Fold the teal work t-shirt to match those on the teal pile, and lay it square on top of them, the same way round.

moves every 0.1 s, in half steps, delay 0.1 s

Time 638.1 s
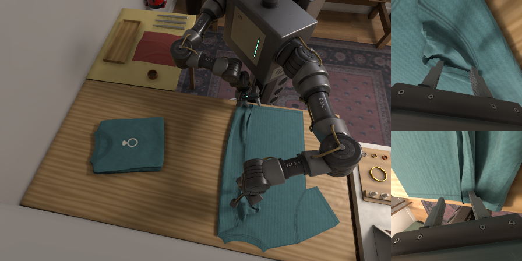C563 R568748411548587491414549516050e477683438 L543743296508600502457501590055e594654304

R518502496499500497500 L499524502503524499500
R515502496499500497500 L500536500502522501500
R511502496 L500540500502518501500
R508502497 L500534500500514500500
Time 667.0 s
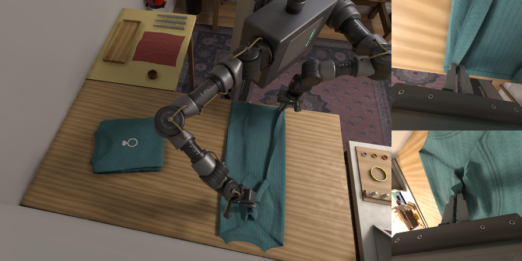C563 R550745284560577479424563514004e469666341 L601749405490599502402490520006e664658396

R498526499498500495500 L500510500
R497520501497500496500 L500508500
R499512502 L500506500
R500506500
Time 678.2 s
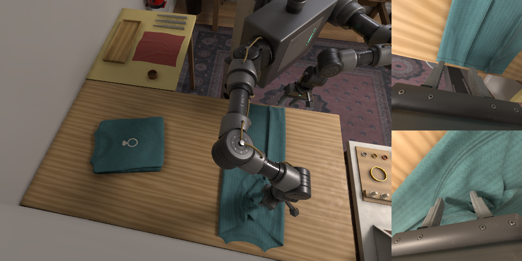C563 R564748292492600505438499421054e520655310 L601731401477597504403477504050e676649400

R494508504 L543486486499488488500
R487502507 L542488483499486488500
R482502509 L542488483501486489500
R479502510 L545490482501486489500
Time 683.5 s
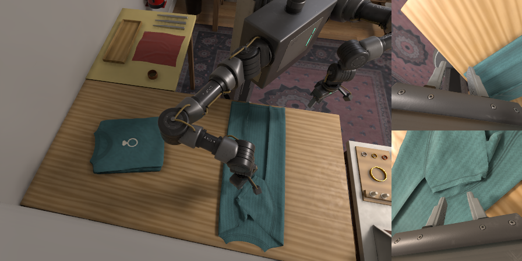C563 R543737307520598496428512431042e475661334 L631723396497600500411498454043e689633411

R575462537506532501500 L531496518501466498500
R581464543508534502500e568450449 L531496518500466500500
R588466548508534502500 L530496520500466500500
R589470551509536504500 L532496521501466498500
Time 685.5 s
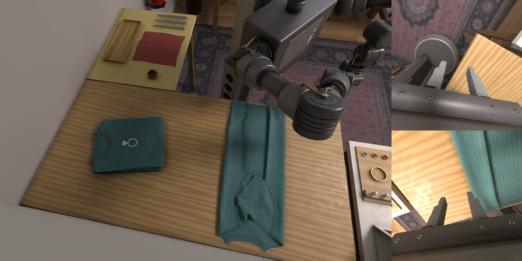C563 R610717362502600499407502536042e571623321 L661717414500600500505500400043e711624437

R511502514e517484515
L502502501
hold
R498502499
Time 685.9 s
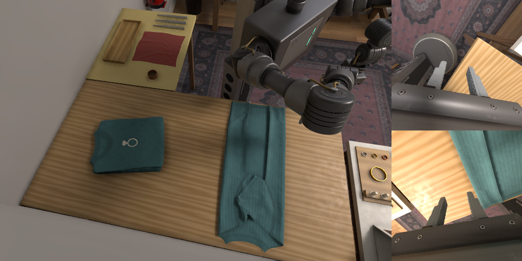C563 R612717365501600499409501541042e576622324 L663717414500600500510500400043e712624439

hold
B500500498
B500500491
B500500480
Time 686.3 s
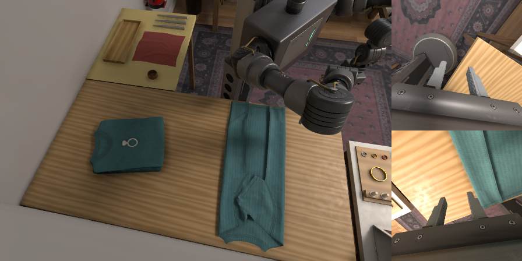C563 R612717365501600499409501541042e575622324 L662717414500600500510500400043e712624439

B500500468
R496502498 B500500458
L496502498 B500500449
R497502501 B500500440
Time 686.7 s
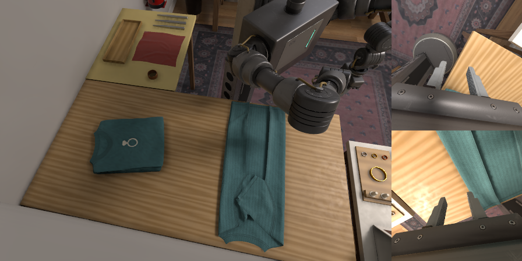C563 R604717363501600499413501549042e564622324 L659717408500600500502500400043e710624428

L498502499 B500500433
B500500427
R498502499 B500500423
B500500420
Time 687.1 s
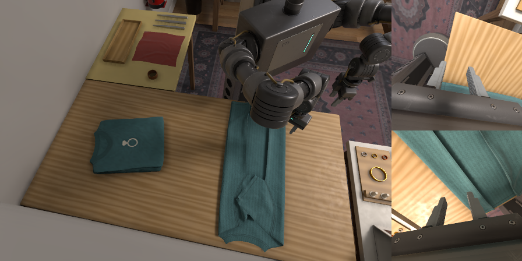C563 R586717360500600499423501564042e539622330 L647717393500600500483500402043e702624403

R498502499500502500500 B500500417
B500500418
R499502502 B500500418
B500500422
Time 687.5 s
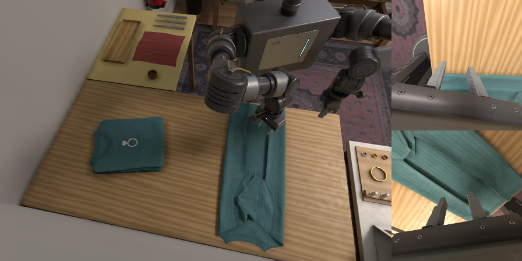C563 R565717360500600499439501579042e509622343 L632717381500600500463501407043e685624376

L500502500 B500500425
R502502501 B500500430
B500500437
L502502501 B500500444
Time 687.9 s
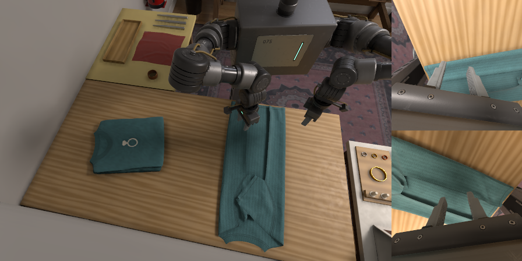C563 R541717367500600499461501592042e486622361 L611717370501600500441501419043e665624355

B500500454
R503502499 B500500463
B500500474
B500500484
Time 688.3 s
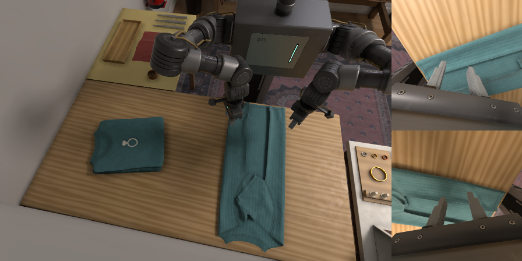C563 R528717373500600499474501597042e473622375 L598717366501600500430501429043e649624343

R503502499500498500500 L504502500 B498500494
B488500499
B472500501
L501500507 B460500501
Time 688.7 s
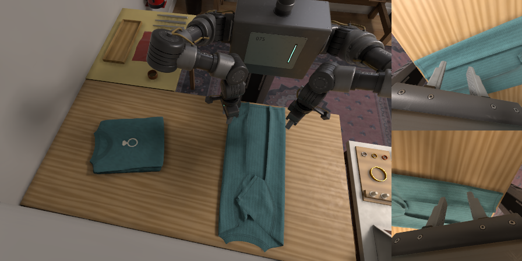C563 R526717376500600500476501597042e471622380 L596717367501600500428501431043e646624343

B458500501
B466500500
B483500500
hold
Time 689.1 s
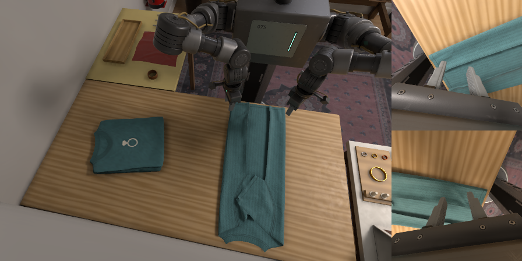C563 R530716394500600498476502597042e474622395 L600716385500600499428500431043e650624359

hold
hold
hold
hold
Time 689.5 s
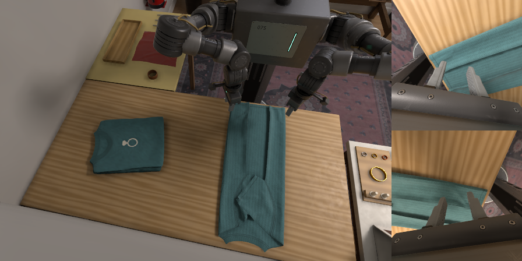C563 R530717392500600500476500597042e475622396 L600717383501600501428501431043e650624360

hold
hold
hold
hold
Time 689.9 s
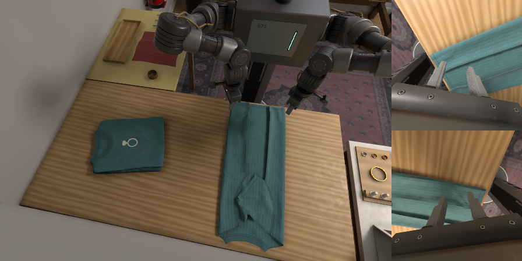C563 R530716393500600499476501597042e475622396 L600717384501600500428500431043e650624360

hold
R510510507500506500500 L499508506500494500500
R521522512500512500500 L497518510500486500500
R533538523500520500500 L496532518500476500500
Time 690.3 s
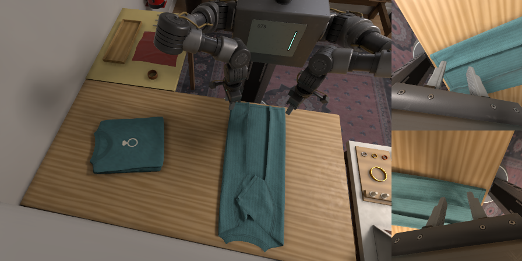C563 R531717393500600499477501597042e475622396 L600717384501600500429500430043e650624360

R541548529500526500500 L496542527499470502500
R546556534502528501500 L495550533499466502500
R543556535501526498500 L495554533500464500500e441490506
R539558533501524498500 L495558533500466500500e405426538
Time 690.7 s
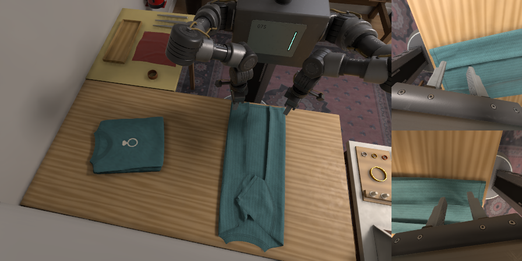C563 R538726399500600500493500600042e486628388 L599724389500600500444500417043e643630357

R535560533500524500500 L497560532500466500500e371394565
R532562534500522500500 L499562533500464500500e357422572
R532564534500522500500 L502566532500464500500e375480549
R525556526500518500500 L503560526502472501500e427528513
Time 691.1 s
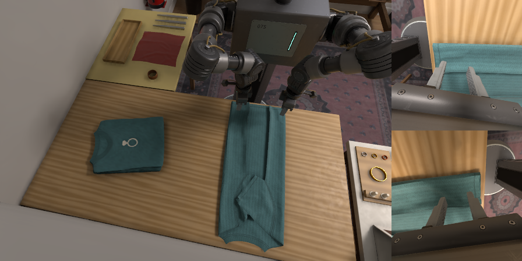C563 R545737405500600500510500600042e499639381 L598736396500600500465500406043e619617366

R520544519500512500500 L503548521502478501500e473548487
R509524509 L501528512
R504510504
R499502502
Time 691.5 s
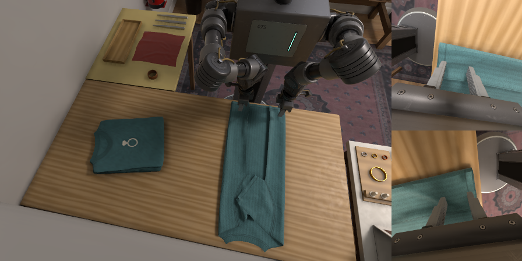C563 R549745409500600500519500598042e507647379 L598745400500600500480500402043e608626366

hold
hold
R501510498500502500500 L501510498e510504494
R501516498 L501516498e513516487
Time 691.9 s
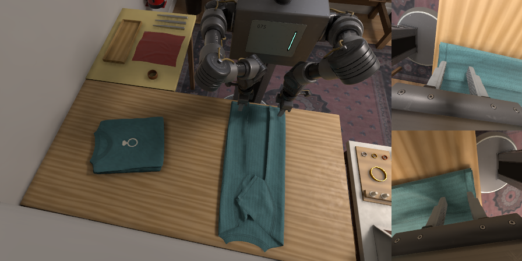C563 R549746410500600500519500598042e507648379 L598746400500600500480500402043e608626366

R500520500 L501520498500498500500e514524485
R498520499 L501520498e512522486
R500520500 L500520500e511522487
R500520500 L500520500e510522489
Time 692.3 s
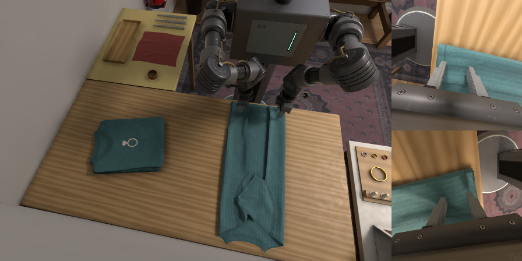C563 R549749410500600500520500598042e507651378 L598749400500600500481500402043e611632363

R500520500 L500520500e509522491
R500518500 L500520500e513522488
R500512500 Le507510495
hold
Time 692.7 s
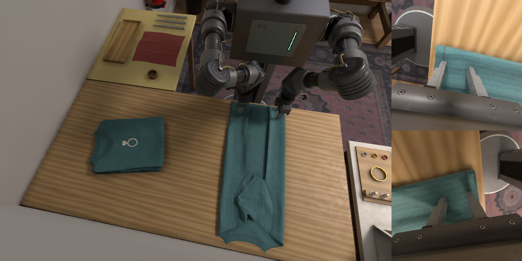C563 R549752409500600500520500598042e507655378 L598752400500600500481500402043e612638360

hold
hold
hold
R500504500 L500504500
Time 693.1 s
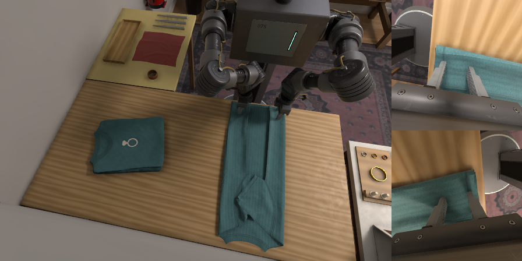C563 R549753409500600500520500598042e507655378 L598753400500600500481500402043e613639360

R500506500 L500506500
R500508500 L500508500
R500508500 L500508500
R500508500 L500508500
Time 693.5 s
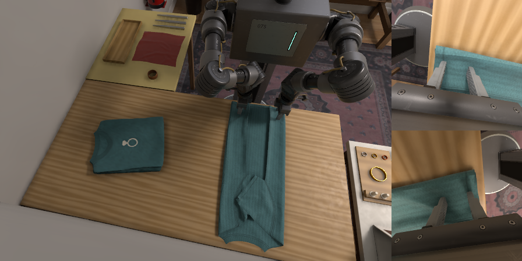C563 R549753409500600500520500598042e507656378 L598753400500600500481500402043e613640359

R500508500
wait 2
R499508497500500500493 L500508500500500500492
R498508495 L499508497
R499508493500500500490 L499508493500500500490
R497508492500500500492 L498508490500500500490
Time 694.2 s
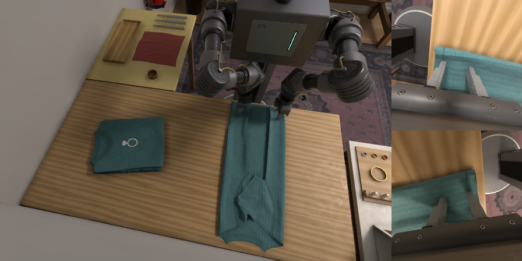C563 R549753409500600500520500598037e507656378 L598753400500600500481500402040e613640359

R498506490500500500490 L498506490499500502490
R498508490 L498508490
R498508490500500500494 L498508490500500500493
R497506492 L498506490
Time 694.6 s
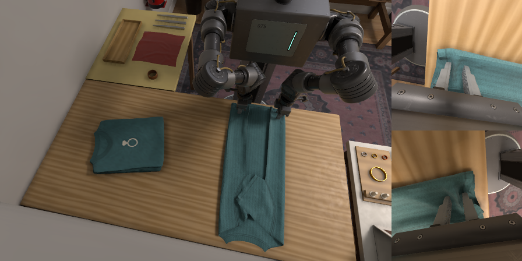C563 R549753408500600500519500598024e505656378 L598753398499600500481500402024e614640359

R497508492500500500493 L498508490500500500493
R498508490 L498508490
R498508490500500500494 L500508491500500500494
R498508490500500500494 L500508491500500500494
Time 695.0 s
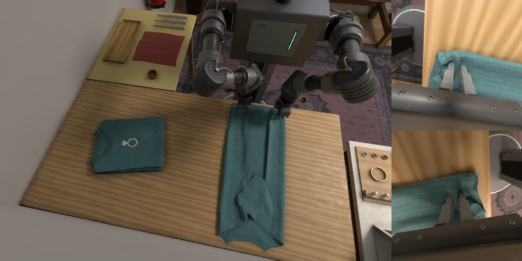C563 R549753407500600500519500598012e504656378 L598753397500600500481500402013e616640358

L499508493
hold
hold
R499508497500502500490
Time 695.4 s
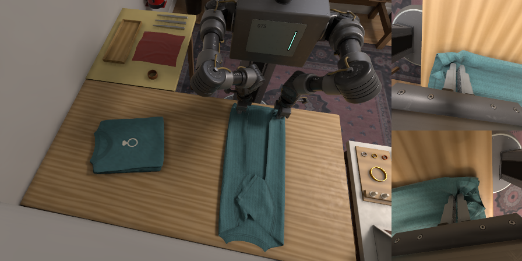C563 R549753406500600500519500598006e503655378 L598753396500600500481500402005e617639358

hold
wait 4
R499506497 L499506497
R499500497 L499502497
R498494499503500499500 L499494497503500499500e519492498
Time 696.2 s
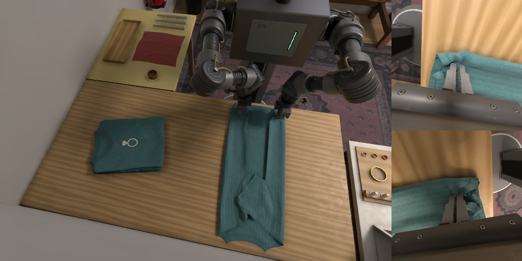C563 R549753406500600500520500598002e503655378 L598753396500600500481500402005e617639358

R499484502 L500484500504500500500e535490493
R501476503505498498500 L502476501505500498495e542490492
R501470503507498499500 L502472501505502498500e541486494
R501472503507500499500 L501472503505502498500e535478497
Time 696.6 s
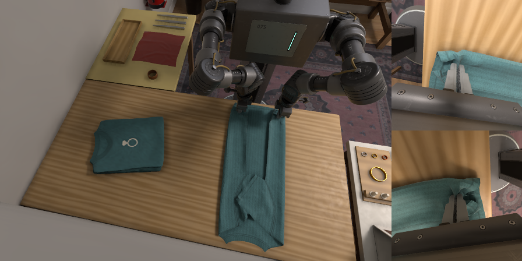C563 R548751405500600501520498598002e502652379 L598751396500600502481502402004e622639357

R501472503505500498500 L499472502505500498500e526466502
R501474503505500498500 L499472502505500498500e519462507
R501476503505500498500 L499476502505500498500e516464508
R501484503504500500500 L501484503e513472506
